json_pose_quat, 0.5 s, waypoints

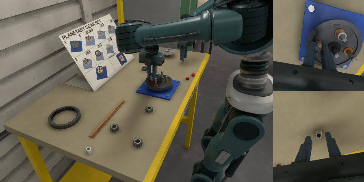R 323 -300 42, 1 0 -100, -14 -99 0, 32. L 399 5 58, 0 0 -100, -100 0 0, 15. Base. Camera 58 828 563, 39 -74 -55, -90 -44 -4
{"right": {"position": [0.323, -0.300, 0.042], "rotation": [0.000, 0.998, -0.069, 0.004], "gripper": 0.032}, "left": {"position": [0.399, 0.005, 0.058], "rotation": [0.001, 0.708, -0.706, -0.001], "gripper": 0.015}, "base": [0.000, 0.000, 0.000]}

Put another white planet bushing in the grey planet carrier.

{"right": {"position": [0.322, -0.301, 0.020]}, "left": {"position": [0.399, 0.005, 0.056], "rotation": [0.001, 0.705, -0.709, -0.001], "gripper": 0.030}}
